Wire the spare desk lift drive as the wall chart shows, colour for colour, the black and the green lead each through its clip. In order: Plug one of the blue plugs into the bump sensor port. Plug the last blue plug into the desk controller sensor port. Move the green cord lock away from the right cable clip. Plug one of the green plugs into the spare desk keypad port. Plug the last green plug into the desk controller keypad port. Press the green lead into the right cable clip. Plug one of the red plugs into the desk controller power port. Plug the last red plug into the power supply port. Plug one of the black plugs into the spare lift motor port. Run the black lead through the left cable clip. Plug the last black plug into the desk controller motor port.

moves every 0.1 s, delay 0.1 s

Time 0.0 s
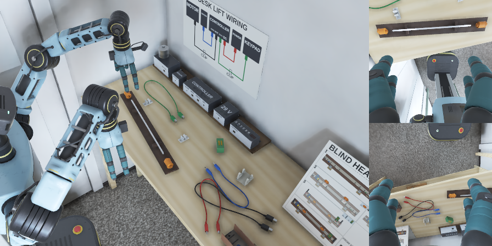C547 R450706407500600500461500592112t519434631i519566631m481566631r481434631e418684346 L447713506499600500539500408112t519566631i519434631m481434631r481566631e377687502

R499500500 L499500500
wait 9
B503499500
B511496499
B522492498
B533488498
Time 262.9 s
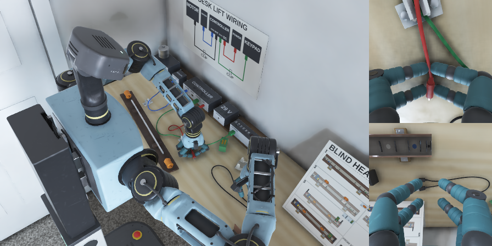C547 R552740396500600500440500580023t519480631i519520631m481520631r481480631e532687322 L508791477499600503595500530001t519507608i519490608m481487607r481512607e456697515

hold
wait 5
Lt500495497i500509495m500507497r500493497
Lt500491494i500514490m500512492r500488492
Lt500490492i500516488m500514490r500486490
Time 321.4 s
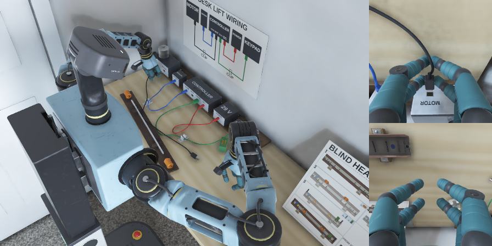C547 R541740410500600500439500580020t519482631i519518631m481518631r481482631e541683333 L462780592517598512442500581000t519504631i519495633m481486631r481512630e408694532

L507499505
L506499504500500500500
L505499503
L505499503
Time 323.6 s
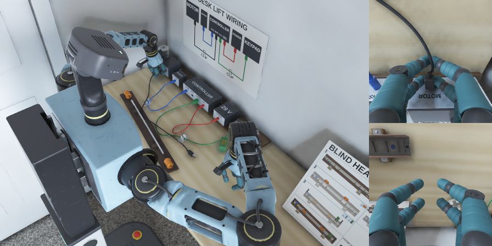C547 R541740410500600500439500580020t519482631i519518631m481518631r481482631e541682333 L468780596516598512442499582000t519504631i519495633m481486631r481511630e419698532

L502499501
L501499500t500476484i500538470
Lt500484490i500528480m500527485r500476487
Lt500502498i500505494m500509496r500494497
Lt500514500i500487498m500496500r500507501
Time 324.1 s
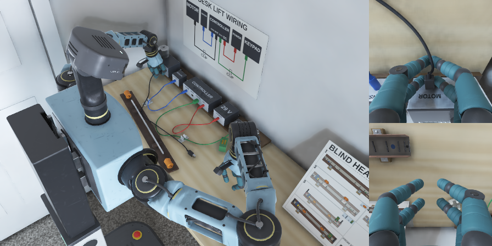C547 R541740410500600500439500580020t519482631i519518631m481518631r481482631e541682333 L468780596516598512442499581000t519505631i519495632m481486631r481512630e418697532

Lt500514500i500485499m500494500r500509501
Lm500494500r500509501
hold
Lm500499500r500502500
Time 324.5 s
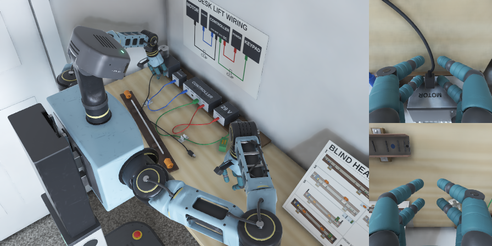C547 R541740410500600500440500580020t519482631i519518631m481518631r481482631e541683333 L469780596516598512442499581021t519519631i519482631m481480631r481520631e418697532

L498497498
L498490498r500499500
L496481496
L492468493498500502500
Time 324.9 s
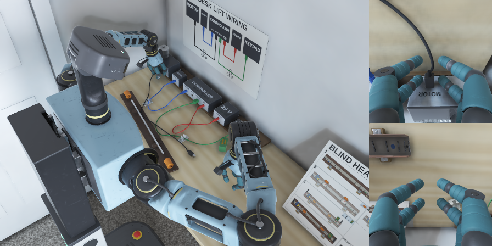C547 R541740410500600500439500580020t519482631i519518631m481518631r481482631e541683333 L468779596516598512442499581023t519520631i519480631m481480631r481521631e418697532

L486457489496500505500
L478447483494500509500
L473441479492500511500
L473444479491500512500
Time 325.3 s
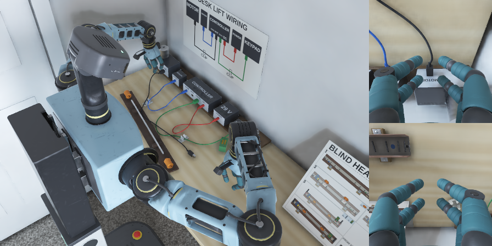C547 R541740410500600500439500580020t519482631i519518631m481518631r481482631e540683333 L464766593511599509442499581023t519520631i519480631m481480631r481520631e411690532

L476453482492500510500
L484469487494500507500
hold
L496493496
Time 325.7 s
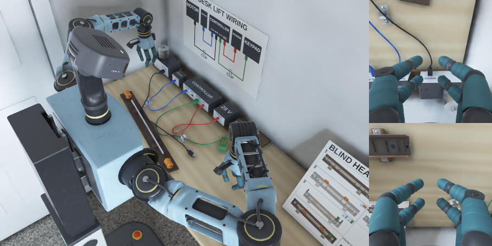C547 R541740410500600500439500580020t519482631i519518631m481518631r481482631e541683333 L458753588502600502442500581023t519520631i519480631m481480631r481520631e405684532

Le504496500
L499498499499500501500
hold
hold
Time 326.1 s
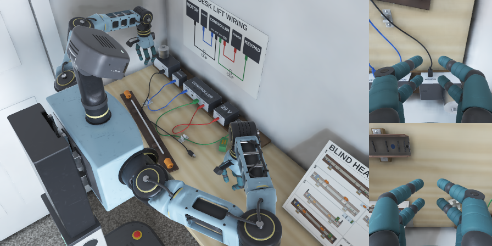C547 R541740410500600500439500580020t519482631i519518631m481518631r481482631e541682333 L457751587500600500442500581023t519520631i519480631m481480631r481520631e405683532

hold
L499501497500507500500t500496500i500504500m500505500r500496500
L498502495500515500500
L498504493500525500500i500504500r500496500
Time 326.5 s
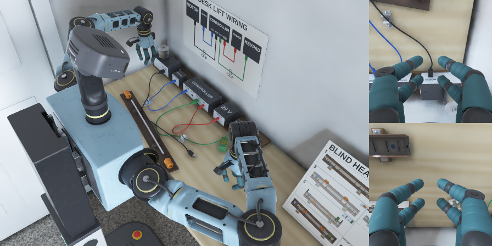C547 R541740410500600500439500580020t519482631i519518631m481518631r481482631e541682333 L457751587500600500443500582022t519519631i519481631m481480631r481520631e405682532

L498505492500533500500t500496500i500504500m500505500r500496500
L498506491500538500500t500496500i500504500m500505500r500496500
L498507490500541500500t500496500i500504500r500496500
L498507490500542500500t500496500i500504500m500505500r500496500
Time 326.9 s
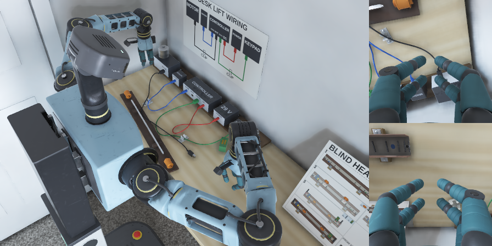C547 R541740410500600500439500580020t519482631i519518631m481518631r481482631e541682333 L456753585500600500476500597011t519513631i519486631m481487631r481514631e403683532

L499507490500542500500t500496500i500504500m500505500r500496500
L501507490500541500500t500496500i500504500m500505500r500496500
L501507490500541500500t500496500i500504500m500505500r500496500
L502507490500542500500t500496500i500504500m500504500r500496500
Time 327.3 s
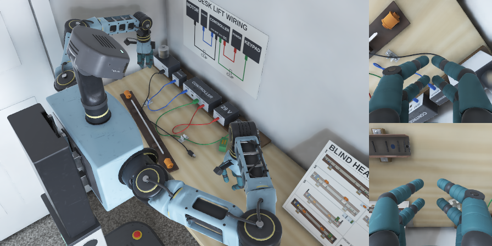C547 R541740410500600500439500580020t519482631i519518631m481518631r481482631e541682333 L456756582500600500520500598002t519508631i519491631m481492631r481510631e401684531

L503507490500542500500t500496500i500504500r500496500e499499499
L504507490500542500500t500499500i500502500m500501500r500497500
L504507489500541500500t500494497i500510495m500511495r500490495
L505506488500541500500t500496498i500506497m500507497r500494497
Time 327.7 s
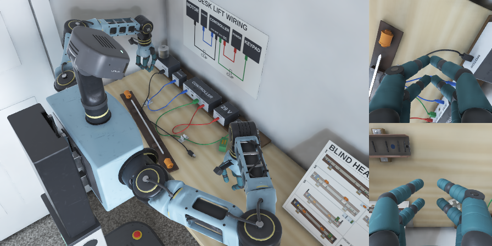C547 R541740410500600500439500580020t519482631i519518631m481518631r481482631e541682333 L457758580500600500557500582000t519506631i519492631m481494632r481508631e400685531

L505507488500542500500t500497499r500495498
L505507487500542499500i500505498
L506507487500542499500
L506507486500541500500i500505498r500495498
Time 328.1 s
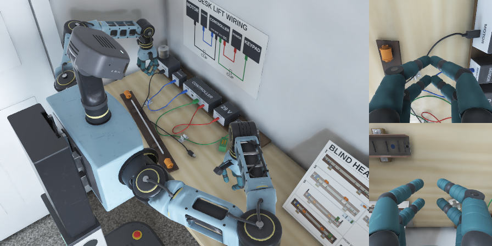C547 R541740410500600500439500580020t519482631i519518631m481518631r481482631e541683333 L459761576500600500590500544000t519506631i519493631m481495631r481507631e400685531

L506506485500541500500
L507507484500542500500
L506507484500542500500m500505498e501499500
L507507483500542500500t500498499i500504498
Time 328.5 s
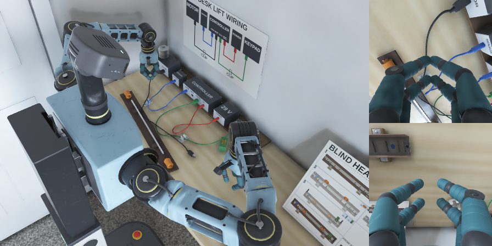C547 R541740410500600500439500580020t519482631i519518631m481518631r481482631e541683333 L461763572500600500600500507000t519506631i519493631m481495631r481507631e399686531

L506506483500540500500r500496498
L505506484500536500500
L504505487500529500500
L502503491500519500500
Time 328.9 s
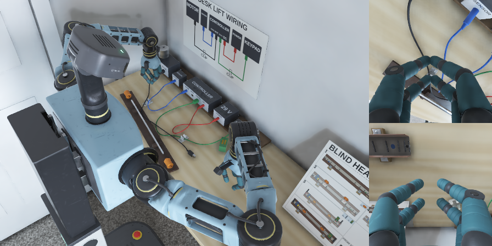C547 R541740410500600500439500580020t519482631i519518631m481518631r481482631e541682333 L463765567500600500592500460000t519506631i519493631m481495631r481508631e400686531

hold
hold
hold
L500499499
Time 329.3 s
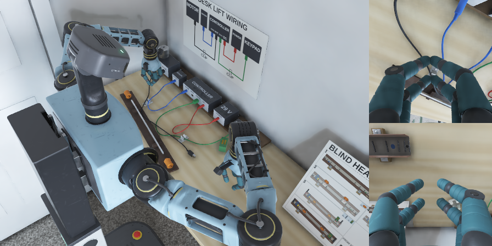C547 R541740410500600500439500580020t519482631i519518631m481518631r481482631e541682333 L464766565500600500586501449000t519506631i519493631m481495631r481508631e399687531

Lm500504498
L500499499500499500500t500499499i500503498r500497498
L498500498500493500500t500507500i500495500m500494500r500505500
L495500496500485500500t500524502i500478502m500477502r500522502
L492501493500475499500t500533501i500468501m500468501r500532501
L489502491500466499500t500527500i500471500m500469500r500528500
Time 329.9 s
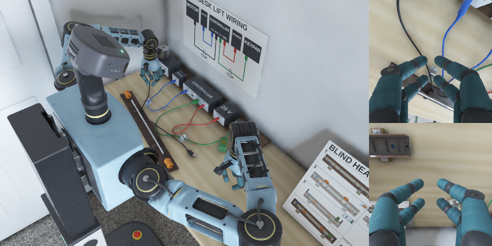C547 R541740410500600500439500580020t519482631i519518631m481518631r481482631e541682333 L463766565500600500590500456021t519520632i519483632m481484632r481518632e399687531

L488502490500461499500m500481498
L487502489500458500500i500492499
L487502488499457500500
L487503486499457500500
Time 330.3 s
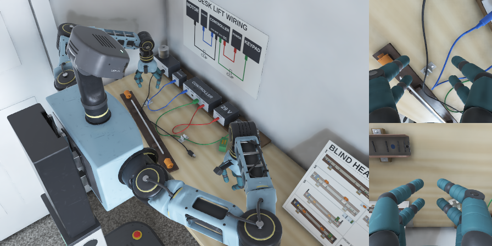C547 R541740410500600500439500580020t519482631i519518631m481518631r481482631e541682333 L460767562500600500600500496065t519540632i519460631m481460631r481540632e394688530

L487503485499457500500i500501500r500499500
L488503485500458500500i500501500r500499500
L489502487500463500500m500501500
L491501489500470500500
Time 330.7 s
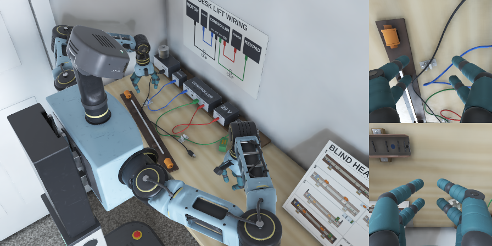C547 R541740410500600500439500580020t519482631i519518631m481518631r481482631e541682333 L456768558500600500591500541065t519541632i519460631m481459631r481540631e389689529

L494501492500480500500
hold
hold
hold
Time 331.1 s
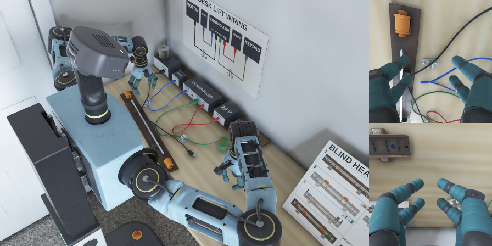C547 R541740410500600500439500580020t519482631i519518631m481518631r481482631e541682333 L454768555500600500580499560065t519541632i519460631m481460631r481540631e387689528

hold
hold
Re500504501 L500509499e503506501
L501519498
L501526497
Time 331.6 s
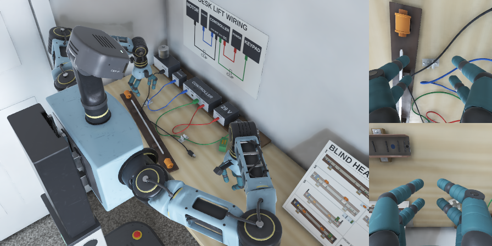C547 R541740410500600500439500580020t519482631i519518631m481518631r481482631e541682333 L454770555500600500580500560065t519541632i519460631m481460631r481540631e387690528

L502525497
L502522496500500500500
L503518495
L504514494
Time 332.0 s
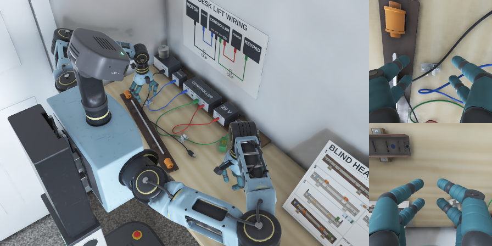C547 R541740410500600500439500580020t519482631i519518631m481518631r481482631e540683333 L455778554500600500580500560065t519541632i519460631m481460631r481540631e389692529

L505510492
L506506491
L506503491
L504501493
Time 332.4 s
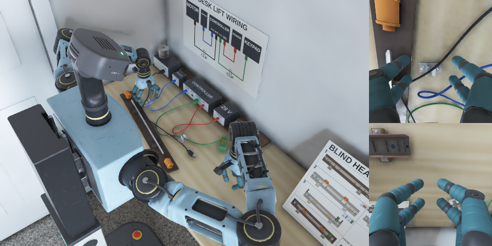C547 R541740410500600500439500580020t519482631i519518631m481518631r481482631e540683333 L457781552500600500580500560065t519541632i519460631m481460631r481540631e391692529

hold
hold
hold
L500499499
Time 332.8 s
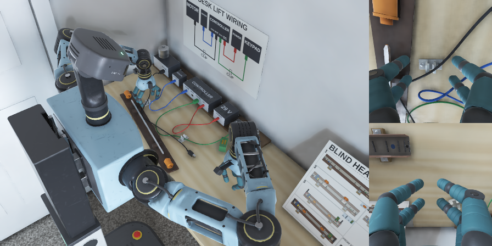C547 R541740410500600500439500580020t519482631i519518631m481518631r481482631e540683333 L458781551500600500580500560065t519541632i519460631m481460631r481540631e392693530

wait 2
Lt500489500i500512500m500512500r500489500
hold
Lt500489500i500512500m500512500r500488500
Lt500487500i500512500m500512500r500488500
Lt500487500i500513500m500512500r500487500
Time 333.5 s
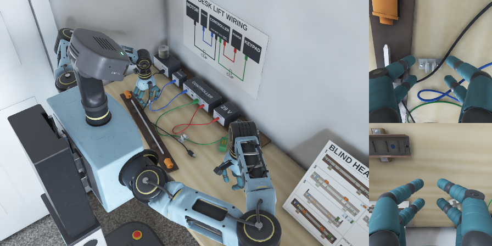C547 R541740410500600500439500580020t519482631i519518631m481518631r481482631e540683333 L458781551500600500580500560044t519531632i519470631m481470631r481531632e392693530

Lt500487500i500513500m500512500r500487500
Lt500496499i500505499m500505499r500495499
Lt500492497i500510497m500510497r500490497
Lt500489496i500514495m500514495r500485495
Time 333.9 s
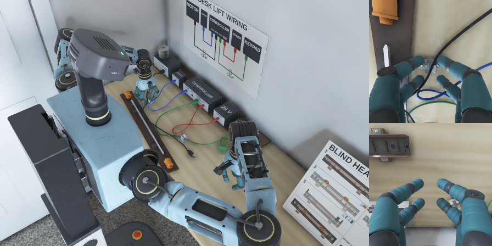C547 R541740410500600500439500580020t519482631i519518631m481518631r481482631e540683333 L458781551500600500580500560018t519517632i519483631m481482631r481518632e392693530

Lm500514495r500486495
Lm500509497
Lt500495499i500506498m500506499r500495498
Lm500505499
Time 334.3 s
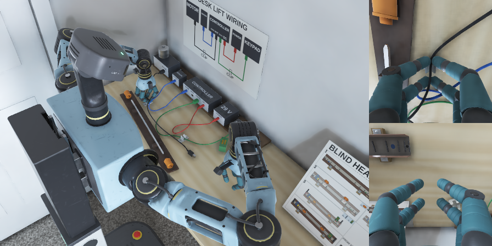C547 R541740410500600500439500580020t519482631i519518631m481518631r481482631e540683333 L458781551500600500580500560001t519510629i519493628m481493627r481506628e392693530

hold
Lt500495498i500507497m500505498r500494498
Lt500494498i500508497
Lm500505498
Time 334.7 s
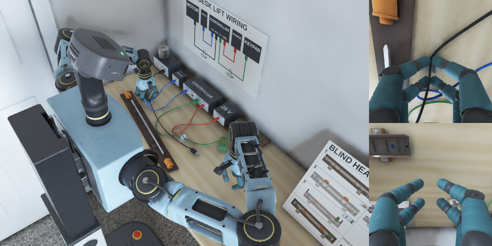C547 R541740410500600500439500580020t519482631i519518631m481518631r481482631e540683333 L458781551500600500580500560001t519509630i519492629m481494628r481507628e392693530

Lm500506498
Lr500494498
L499498499500504500500r500493498
L499494500500511500500
L499493500500521500500r500493497
L498494501500531500500t500493498i500509497m500507497
